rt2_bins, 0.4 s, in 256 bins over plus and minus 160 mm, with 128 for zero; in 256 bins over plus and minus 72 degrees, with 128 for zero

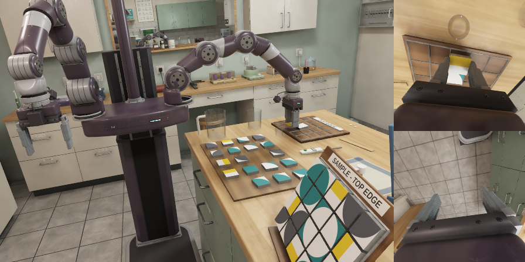R 424 -243 232, 0 0 -100, 0 100 0, 94. L 112 698 46, 0 0 -100, -100 -2 0, 45. Base. Camera 1226 29 515, -92 18 -35, 22 97 -9

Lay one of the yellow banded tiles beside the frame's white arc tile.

0 128 128 128 128 128 128 0 128 127 128 128 128 128 149 128 128 128
